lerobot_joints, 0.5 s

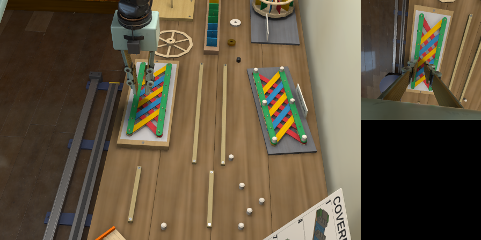R joints -65 40 107 0 32 -25, 347 681 91, 0 1 -100, 100 0 0, 25. Torso joints 155. Camera 554 -377 1079, -6 68 -73, 100 8 0
{"j1.pos": -65.0, "j2.pos": 40.3, "j3.pos": 106.7, "j4.pos": 0.1, "j5.pos": 32.4, "j6.pos": -25.3, "grip.pos": 14, "t1.pos": 154.6}

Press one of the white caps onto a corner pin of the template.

{"j1.pos": -55.6, "j2.pos": 38.6, "j3.pos": 110.3, "j4.pos": 0.2, "j5.pos": 30.9, "j6.pos": -34.7, "grip.pos": 14, "t1.pos": 154.4}
